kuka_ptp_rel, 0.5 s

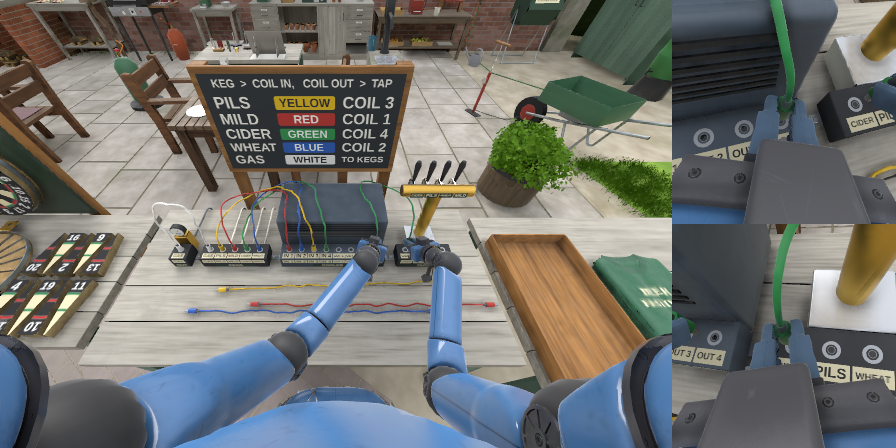R joints 16 6 90 31 -53 -40, 633 -281 128, 77 21 -60, 26 -97 0, 15. L joints -38 23 68 -20 -40 26, 634 -153 129, 74 -30 -60, -37 -93 0, 15. Torso joints 796. Base. Head 0 50. Camera 108 -2 877, 64 0 -77, 0 -100 0

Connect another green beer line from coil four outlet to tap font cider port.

R: PTP_REL {A1 0.25, A2 0.61, A3 -4.06, A4 1.71, A5 2.74, A6 -2.59}
R: GRIP(0.0)
L: PTP_REL {A1 -0.10, A2 1.28, A3 -5.17, A4 -1.89, A5 3.52, A6 2.38}
L: GRIP(0.0)
